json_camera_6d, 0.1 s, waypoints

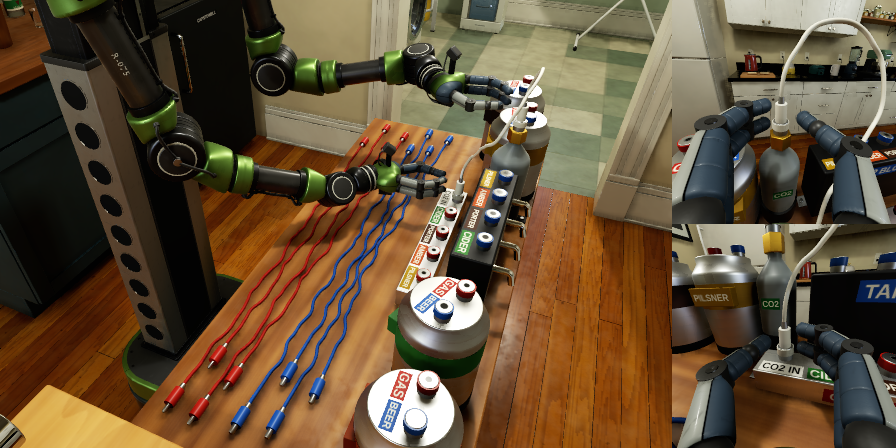R 229 -100 1157, 99 7 -11, -13 58 -80, 27, tips 0 -23 145, 12 22 146, -12 22 147. L 333 -252 1058, 81 35 -47, -58 55 -59, 28, tips 0 23 145, 12 -22 146, -12 -22 147. Base. Camera 747, 0 -78 -63
{"right": {"position": [0.229, -0.100, 1.157], "rotation": [-0.010, -0.808, -0.588, -0.134, 0.584, -0.800], "gripper": 0.027, "thumb": [0.000, -0.023, 0.145], "index": [0.012, 0.022, 0.146], "middle": [-0.012, 0.022, 0.147]}, "left": {"position": [0.333, -0.252, 1.058], "rotation": [-0.048, -0.755, -0.654, -0.585, 0.552, -0.594], "gripper": 0.028, "thumb": [0.000, 0.023, 0.145], "index": [0.012, -0.022, 0.146], "middle": [-0.012, -0.022, 0.147]}, "base": [0.000, 0.000, 0.000]}

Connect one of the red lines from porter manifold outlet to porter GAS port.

{"right": {"position": [0.220, -0.103, 1.155], "rotation": [0.001, -0.802, -0.597, -0.135, 0.591, -0.795], "gripper": 0.027, "thumb": [0.000, -0.023, 0.145], "index": [0.012, 0.022, 0.146], "middle": [-0.012, 0.022, 0.146]}, "left": {"position": [0.327, -0.259, 1.059], "rotation": [-0.048, -0.756, -0.653, -0.585, 0.551, -0.595], "gripper": 0.028, "thumb": [0.000, 0.022, 0.145], "index": [0.012, -0.021, 0.147], "middle": [-0.012, -0.022, 0.147]}, "base": [0.000, 0.000, 0.000]}
